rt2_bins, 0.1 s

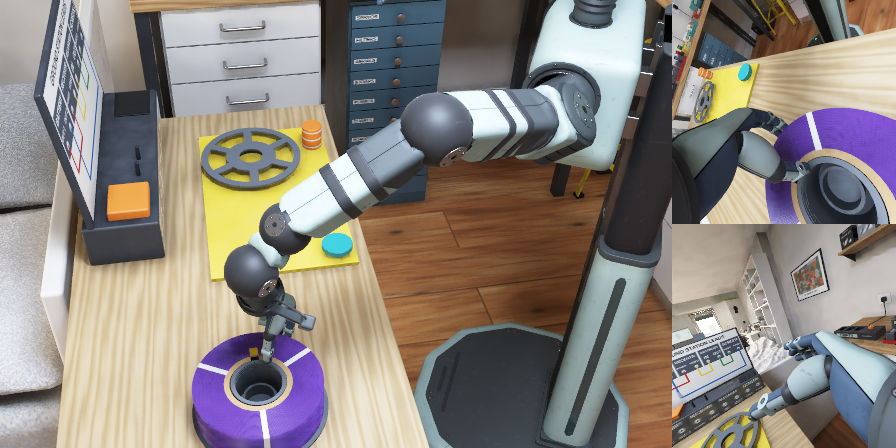R 492 -182 289, 52 81 -28, 86 -47 21, 81, tips 13 -10 103, 18 89 104, 3 90 105, -11 90 102. L 395 561 64, 4 26 -96, 0 96 26, 50, tips 14 -9 105, 20 -72 105, 5 -71 105, -9 -36 46. Base. Camera 75 1264 974, 23 -72 -66, -95 -32 1

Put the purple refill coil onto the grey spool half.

0 128 128 128 128 128 128 0 128 128 128 128 128 128 128 128 128 128 128 128 128 128 129 128 128 128 96 128 128 128 128 128 128 128 128 128 128 128 128 128 128 128
